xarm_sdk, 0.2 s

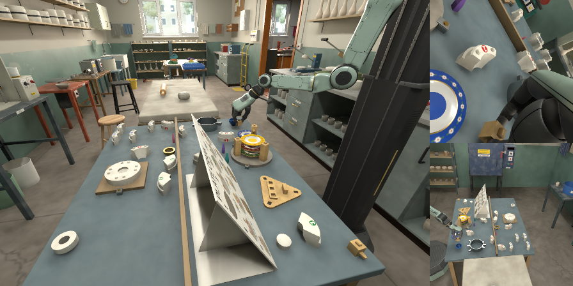R 492 -325 66, -2 -35 -94, 100 8 -5, 9, tips 19 36 148, 21 76 150, 8 52 83, -13 49 74. Base. Camera 865 691 501, -19 -86 -48, -98 22 -1
arm.set_servo_cartesian([491.7, -324.9, 65.6, -177.1, 20.2, 95.7])
arm.set_gripper_position(67)
arm.move_thumb(19.3, 35.6, 148.0)
arm.move_index(21.0, 75.6, 149.8)
arm.move_middle(8.1, 51.8, 82.7)
arm.move_ring(-13.5, 48.6, 73.7)
base.move(0.0, 0.0, 0.0)

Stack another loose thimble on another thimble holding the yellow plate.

arm.set_servo_cartesian([491.6, -304.6, 109.5, -176.4, 19.9, 104.4])
arm.set_gripper_position(0)
arm.move_thumb(21.2, 48.0, 144.3)
arm.move_index(23.1, 62.7, 145.7)
arm.move_middle(8.1, 52.0, 80.0)
arm.move_ring(-13.5, 49.6, 71.5)
